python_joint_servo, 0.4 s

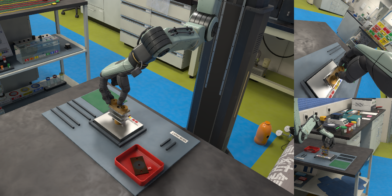R joints -12 10 93 -37 -95 76, 582 -14 114, 1 0 -100, 35 -94 1, 18, tips 18 36 148, 31 72 150, 7 75 150, -13 51 68. Torso joints 762. Base. Camera 1066 585 641, -61 -57 -56, -71 70 8
arm.servo_j([-0.212, 0.174, 1.626, -0.645, -1.661, 1.322])
arm.gripper.move(0.018)
arm.move_thumb(0.018, 0.036, 0.148)
arm.move_index(0.031, 0.072, 0.150)
arm.move_middle(0.007, 0.075, 0.150)
arm.move_ring(-0.013, 0.051, 0.068)
torso.move(0.762)
base.move(0.000, 0.000, 0.000)

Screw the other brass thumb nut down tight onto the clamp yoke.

arm.servo_j([-0.110, 0.038, 1.794, -0.434, -1.353, 0.744])
arm.gripper.move(0.032)
arm.move_thumb(0.019, 0.031, 0.148)
arm.move_index(0.030, 0.084, 0.149)
arm.move_middle(0.008, 0.081, 0.150)
arm.move_ring(-0.013, 0.048, 0.077)
